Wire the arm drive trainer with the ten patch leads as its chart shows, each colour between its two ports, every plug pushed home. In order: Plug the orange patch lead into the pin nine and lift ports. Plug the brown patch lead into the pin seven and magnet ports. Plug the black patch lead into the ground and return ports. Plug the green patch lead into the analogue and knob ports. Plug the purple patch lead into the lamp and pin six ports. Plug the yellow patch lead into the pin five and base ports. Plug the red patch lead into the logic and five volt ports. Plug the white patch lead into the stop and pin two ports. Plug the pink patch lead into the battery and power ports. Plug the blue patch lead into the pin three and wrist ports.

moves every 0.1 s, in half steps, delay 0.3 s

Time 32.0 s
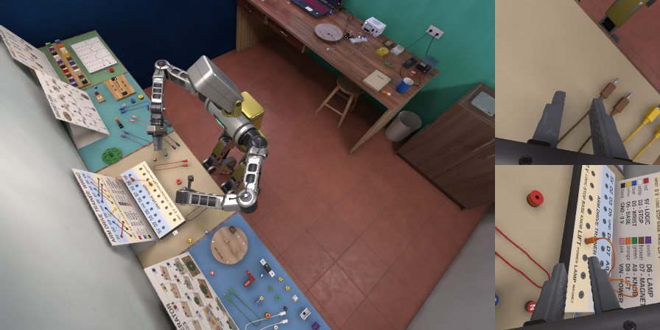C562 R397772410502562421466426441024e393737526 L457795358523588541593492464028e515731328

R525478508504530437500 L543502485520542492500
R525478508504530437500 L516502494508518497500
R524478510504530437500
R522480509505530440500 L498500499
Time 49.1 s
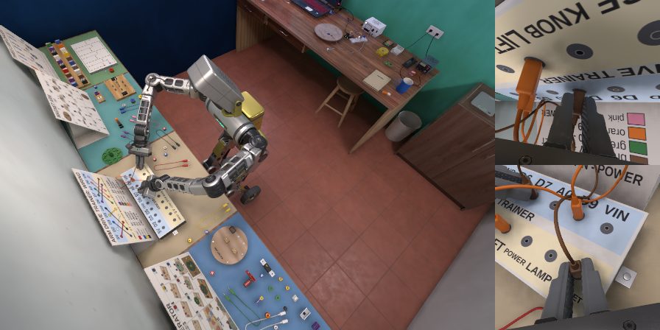C562 R367800395489571431401500515011e384741502 L375799362425567503495499400011e479731345

hold
R500500500500500500517 L502498501500500500513
hold
hold
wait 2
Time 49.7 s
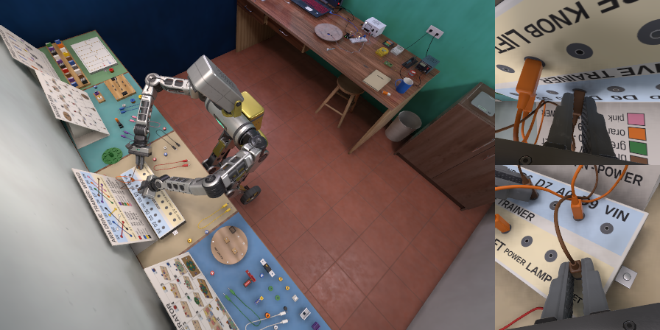C562 R367800395489571430401500515027e384741502 L375799362425567504495499400024e479731345

L500502500
R504484520 L522488500
R509458555 L565462503
R520442583500498500500 L599446512
R535448593502490501500 L610452529502498501500
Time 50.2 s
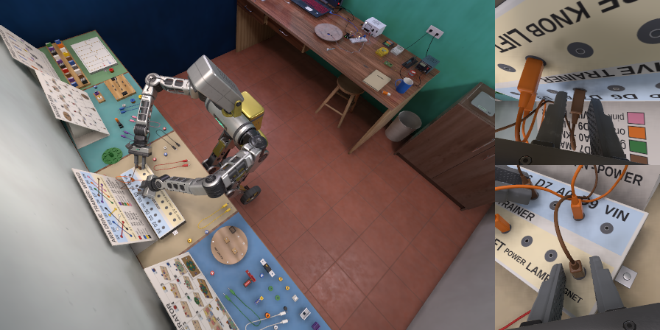C562 R367799397489571430401500515028e384740504 L376798362426567504495499400024e480730343

R551472591506474501500 L606466538513490500500
R569496587509454500500 L595472537534478499500
R582512579509440500500 L578474527549468495500
R585520577509434500500 L558478513558462495500
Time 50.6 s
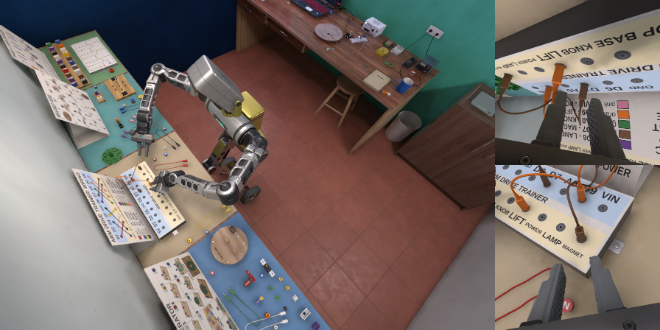C562 R372789413492571430401499510028e389738518 L395789366425566503496501400024e494726335

R586520575504432500500 L544480506561460494500
R585520577503432499500 L537482502561460494500
R585520577500432496500 L533480500561460494500e546512493
R582520578498432495500 L534480499561460494500
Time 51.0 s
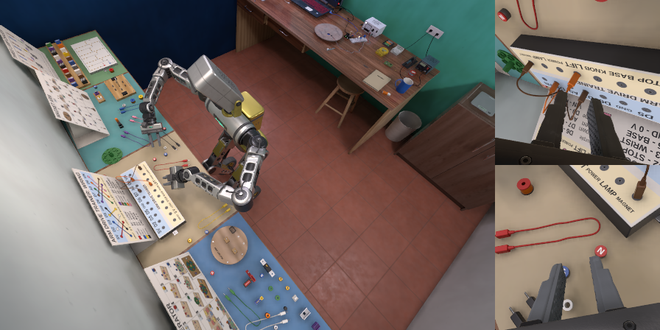C562 R389791430519576438405499469028e396738532 L410783370425566509520535409024e510729329

R565514563498448495500 L533480500559460493500
R534506532499472497500 L533482500560460491500
L534480499561462489500
L534480499562464488500
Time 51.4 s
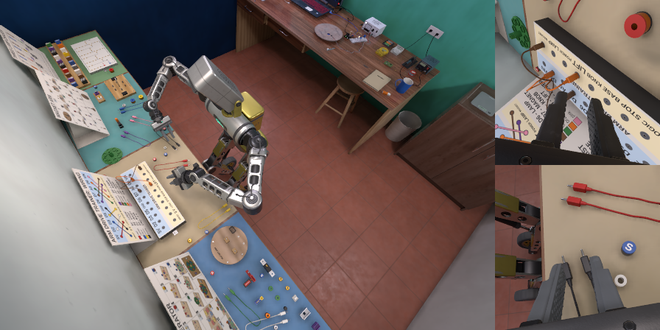C562 R407795447549574454432500427028e402740539 L419778371425564516548570448024e523733327

L533480500560464487500
L533480500560462487500
L534480499560462487500
L536480500559464484500e545496508
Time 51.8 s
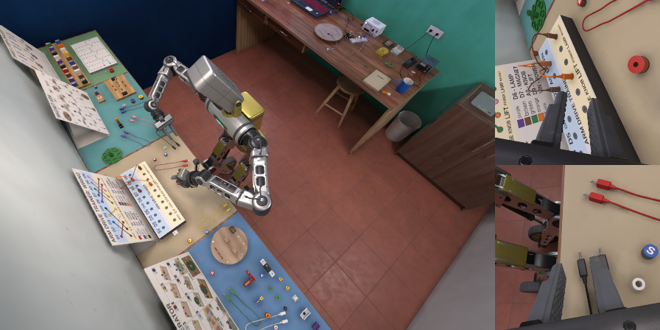C562 R408796448551574456435500424028e402740539 L425774370424562522561578491024e531735327

L533480500560466482500
L533478500560466482500
L533480500561464480500
L533480500561466480500
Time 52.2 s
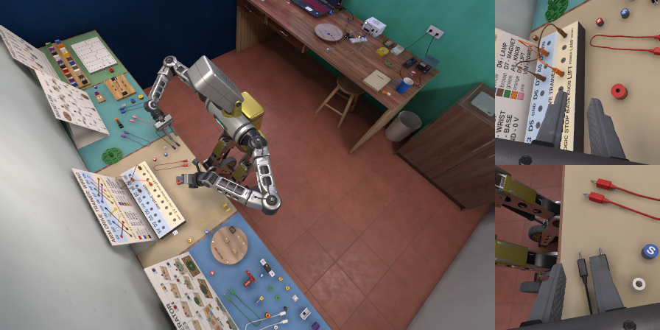C562 R408796448551574456435500424028e402740539 L433770370424559529565560547024e542736329

L533480500561466480500
L534478499559466480500
L527482500545474484500
L512492499524488492500
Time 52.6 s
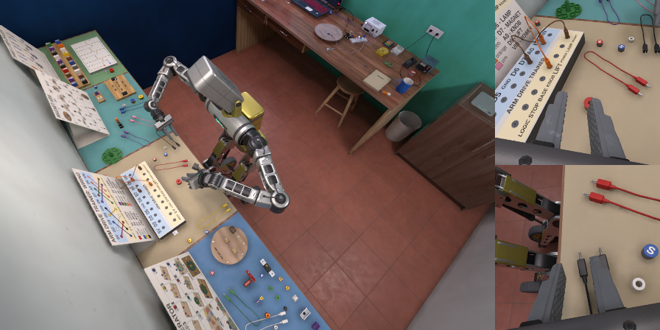C562 R408796448551574456435500424028e402740539 L440766370424556534556527578024e549736331

hold
hold
L500500500
R503510499500500500496
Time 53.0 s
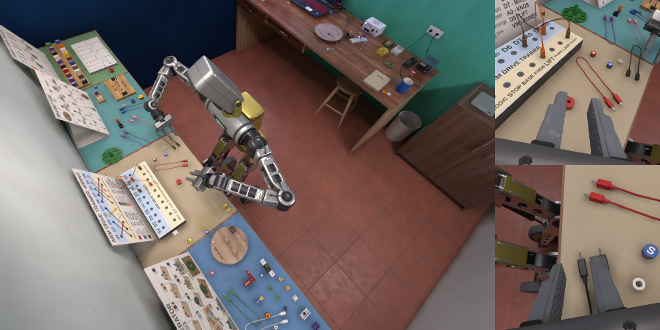C562 R408796448551574456435500424028e402740539 L444763370424553538544499590024e556737333

R506526496e494498495
R509538495e491500491
R509542495e490502489
R507540495
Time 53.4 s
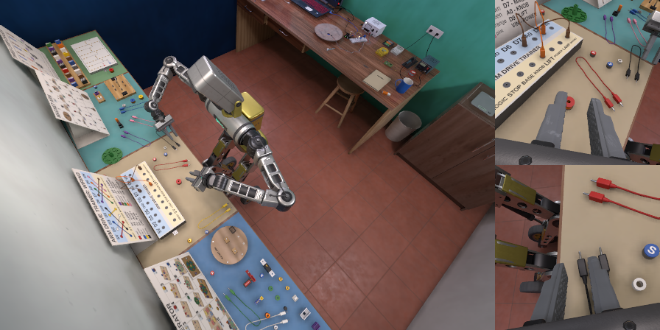C562 R409798447551574456435500424024e402740538 L444763370424553538544500590024e556736333

R507534495
R506530496
R504528495
R504522497
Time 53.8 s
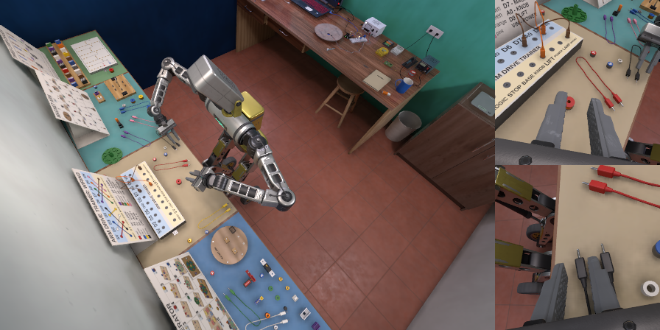C562 R410805446551574456435500424024e400741536 L444763370424553538544500590024e556736333

R501512498
hold
hold
hold
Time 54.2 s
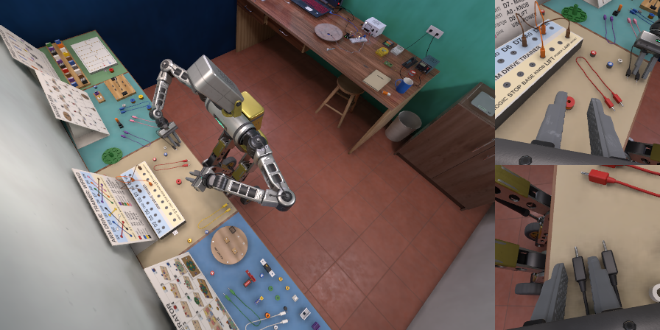C562 R411811446551574457435500424024e398742534 L444763370424553538544500590024e556736333

R500498500500500500476 L500500500500500500516
hold
hold
hold
hold
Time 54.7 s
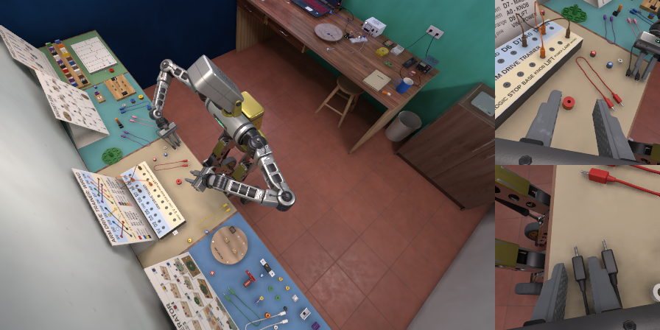C562 R411811445551574456435500424011e398742534 L444763370424553538544500590040e556736333

hold
R500486500
R500462500
R500442500497500501500
R501436498494498504500
R501432498492498503500
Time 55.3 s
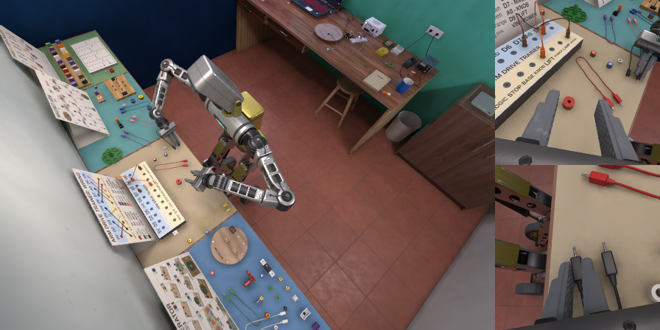C562 R411807446551574456435500424011e399741535 L444763370424553538544500590040e556736333

R501426498489498504500
R499412497489498504500
R499392497487496505500
R500376496484496506500
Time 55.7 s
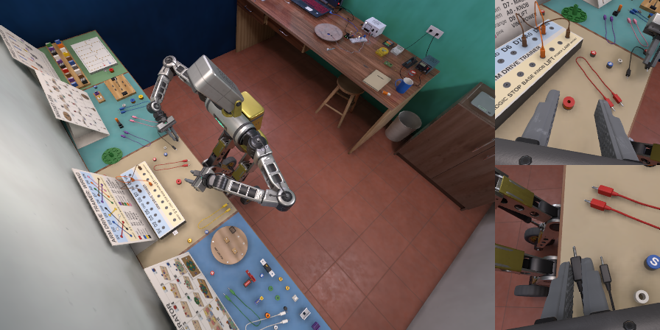C562 R411795445550573454436495424011e402740539 L444763370424553538544500590040e556736333

R500372496484494506500
R500372496481494507500
R500372496479494507500
R500370496479494507500
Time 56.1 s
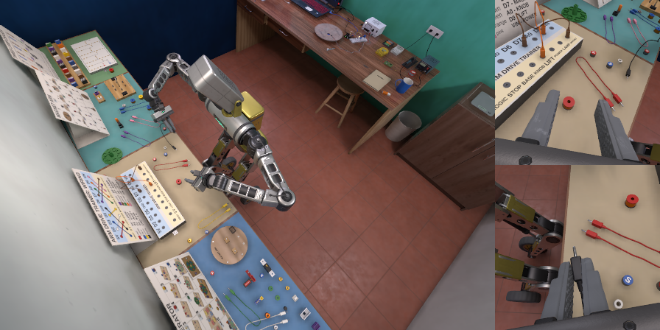C562 R411771445548570447438484423011e406737542 L444763370424553538544500590040e556736333

R498370495479494507500
R502372487477494507500 L500500500
R505376476476494508500e476472471
R509386462475496510500e472462462
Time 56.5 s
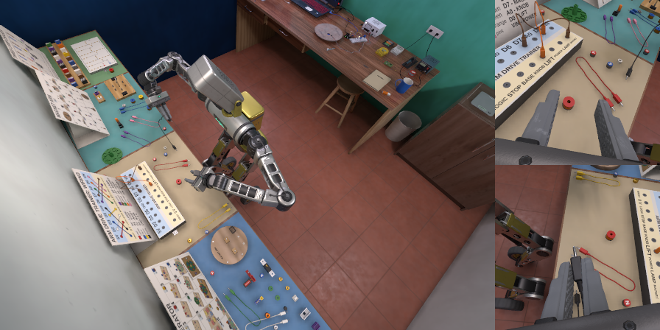C562 R411744444546565440443470424011e405735542 L444763370424553538544500590040e556736333

R514400449477496511500e470460457
R519414438478496509500
R521422430477496511500
R524430423477498511500
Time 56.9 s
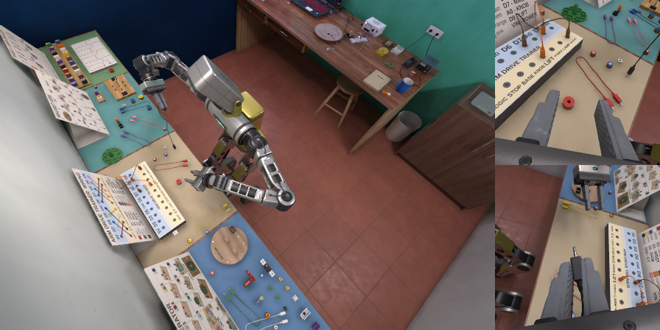C562 R413716437544556430449451429011e398727533 L444763370424553538544500590040e556736333

R528438414477498511500
R533450400476498513500e480456430
R536462389476498513500e485456426
R533474396480498510500e488462428
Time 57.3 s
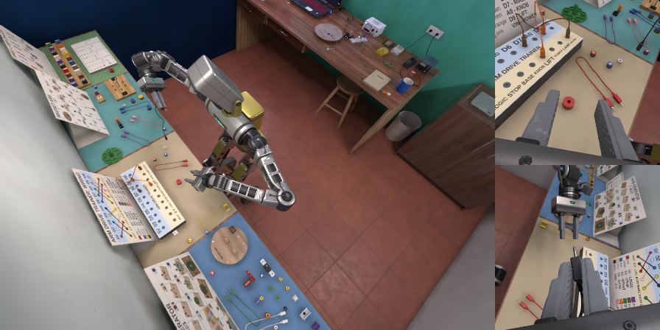C562 R418701421541548423455437437011e392719520 L444763370424553538544500590040e556736333

R527484417483500507500
R521490434486500506500
R520492441488500506500
R517492442490500506500
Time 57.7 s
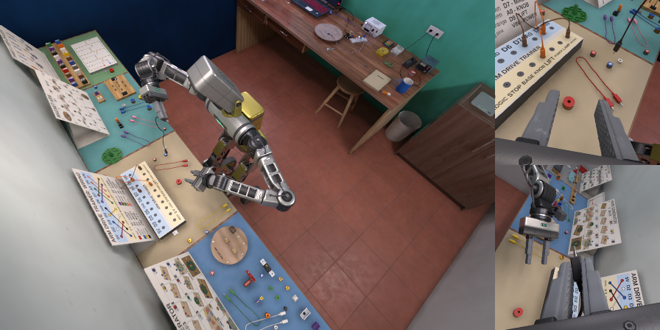C562 R425695401539541418461426445011e390712508 L444763370424553538544500590040e556736333

R515494450491500505500
R510496465494500504500
R503498484
hold
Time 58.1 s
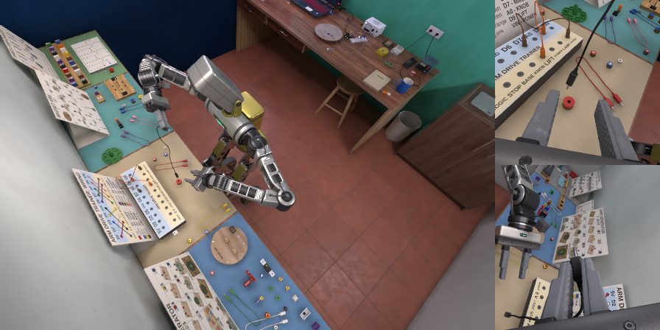C562 R429693388538535414465420452011e389707496 L444763370424553538544500590040e556736333

hold
hold
hold
hold
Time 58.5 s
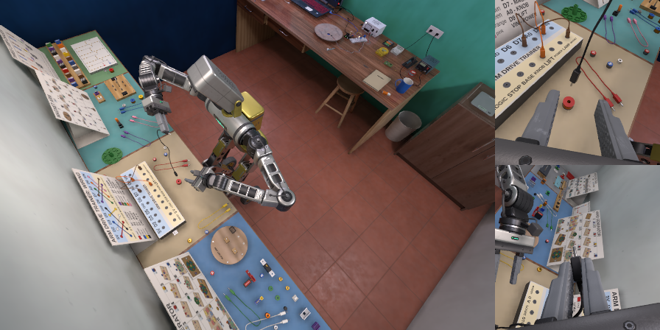C562 R430693385537535414466419453011e389707494 L444763370424553538544500590040e556736333

hold
hold
hold
hold
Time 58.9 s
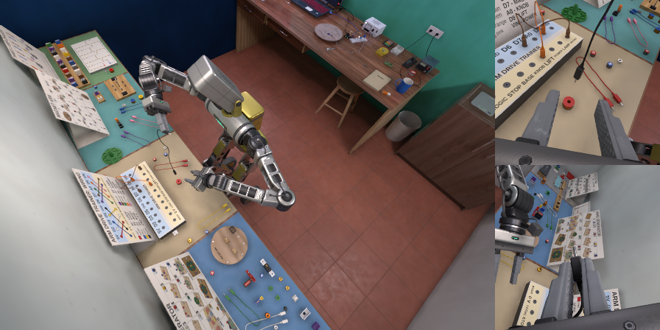C562 R430693386537535414466419453011e389707494 L444763370424553538544500590040e556736333

hold
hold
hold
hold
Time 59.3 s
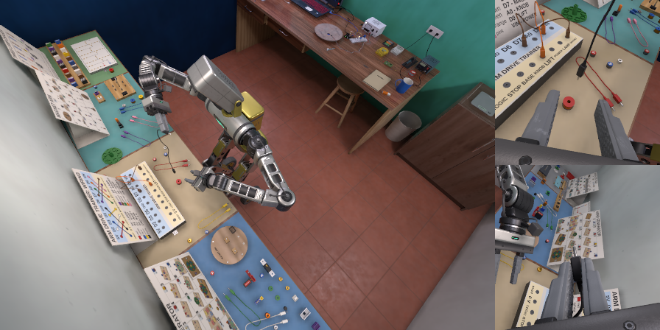C562 R430693386537535414466419453011e389707494 L444763370424553538544500590040e556736333

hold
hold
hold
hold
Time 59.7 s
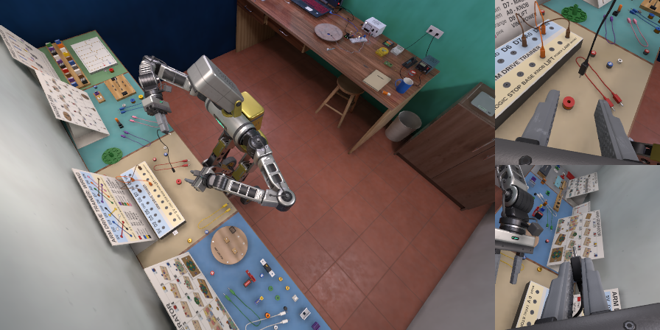C562 R430693386537535414466419453011e389707494 L444763370424553538544500590040e556736333

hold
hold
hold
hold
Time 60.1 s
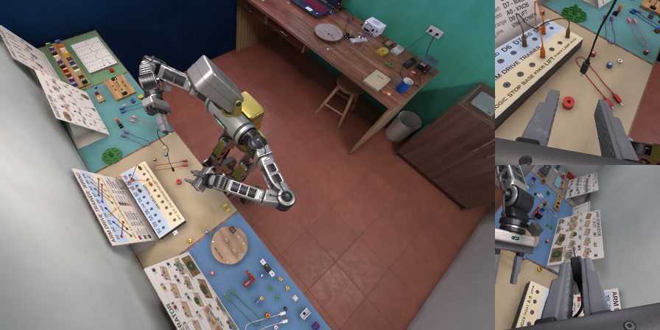C562 R430693386537535414466419453011e389707494 L444763370424553538544500590040e556736333

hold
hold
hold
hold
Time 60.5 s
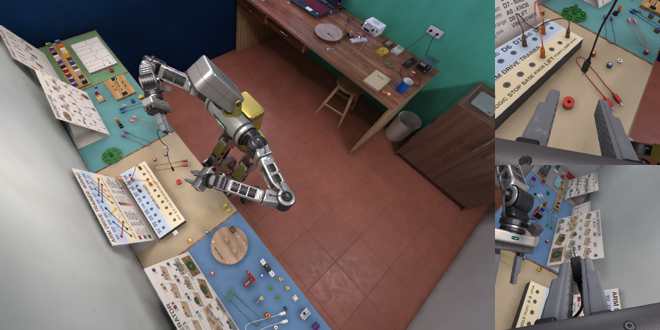C562 R430693386537535414466419453011e389707494 L444763370424553538544500590040e556736333

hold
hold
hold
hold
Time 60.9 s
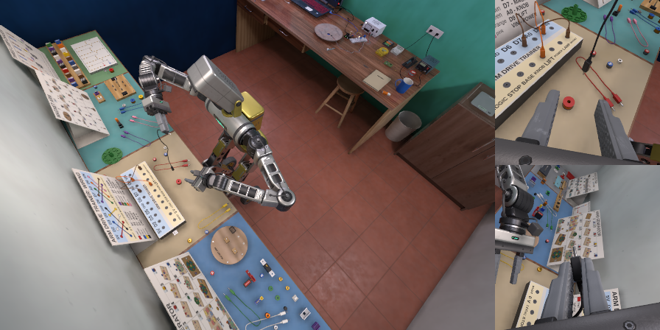C562 R430693386537535414466419453011e389707494 L444763370424553538544500590040e556736333

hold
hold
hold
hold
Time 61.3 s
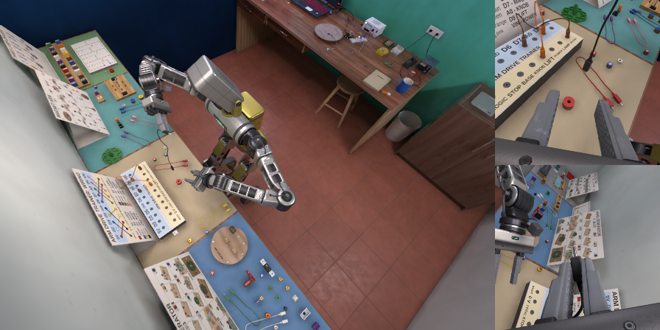C562 R430693386537535414466419453011e389707494 L444763370424553538544500590040e556736333

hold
L464532520488522488500
L428562539479544474500
L409578550474552467500e314488468
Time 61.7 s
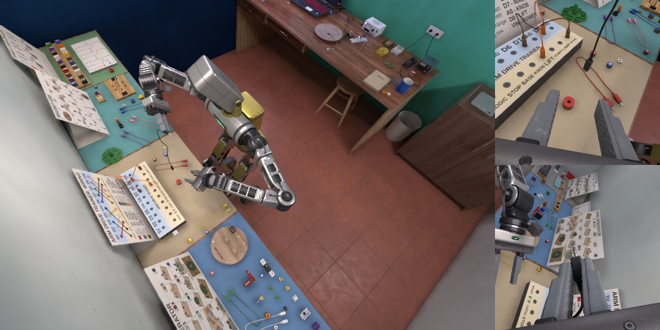C562 R430693386537535414466419453011e389707494 L444763370424553538544500590040e556736333

L417570549474548472500e324486493
Re502498501 L428546552482534482500
L441524554492518489500
L456508545495506496500
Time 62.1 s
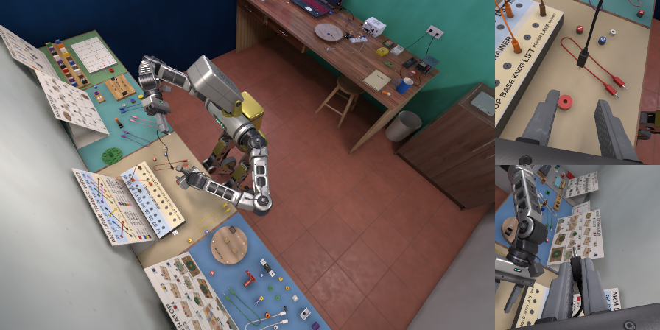C562 R430693385537535414466419453011e389707494 L428777379452573548572502570040e522735327

L470506534496502498500
L483502516498502499500
hold
hold
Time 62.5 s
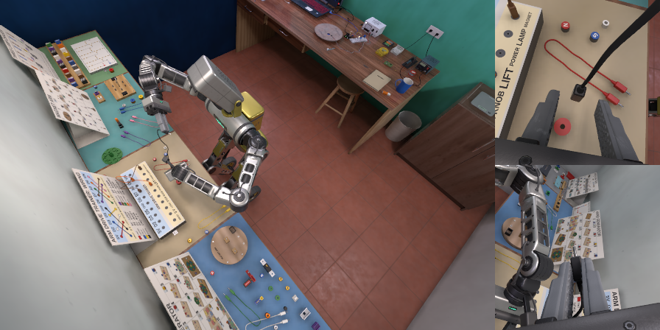C562 R430693386537535414466419453011e390706494 L418781389460578549578501563040e504733331

L500500500
hold
hold
hold
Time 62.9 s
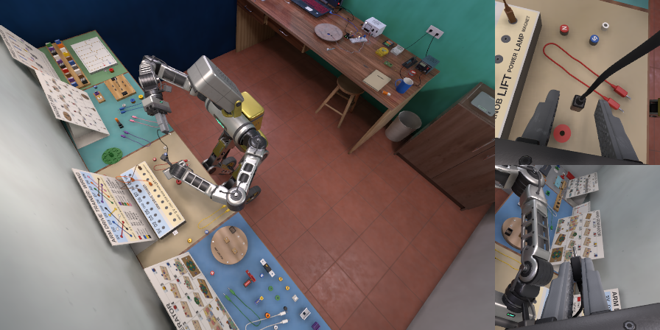C562 R430693386537535414466419453011e390706494 L417781390461578549578501562040e503733331

L499500502502498501500
L497500505
L498500504502500501500
hold
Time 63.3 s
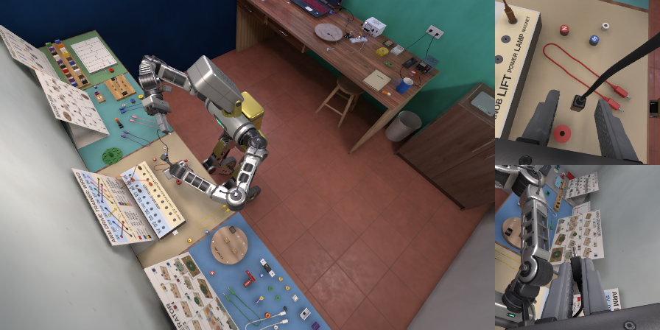C562 R430693386537535414466419453011e390706494 L417781390460578549578501563040e503733331

hold
hold
L500500500500500500460
hold
hold
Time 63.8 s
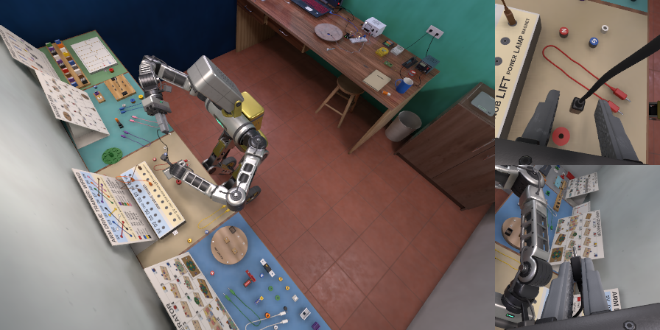C562 R430693386537535414466419453011e390706494 L416781390460577549578500563040e503734331

hold
hold
hold
R484520488498498514500 L499498470502486501500
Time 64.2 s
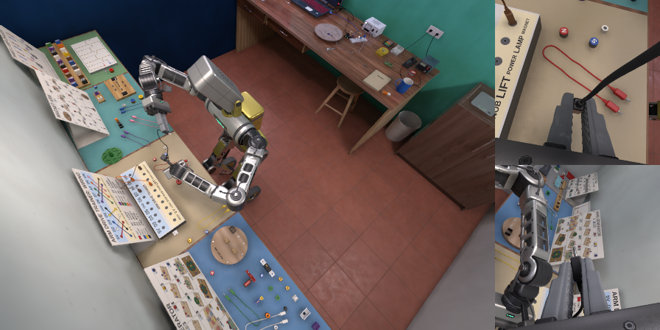C562 R430693386537535414466419453011e390706494 L416781390460577549578500563011e503734331

R451554468496492540500 L500492418501464503500
R427580449495488557500 L502486377503448504500
R418586445494488564500 L503482364503444504500
R417586447493488565500e490528466 L505484365503442504500
R419586447495486566500e492524465 L506484363501442503500
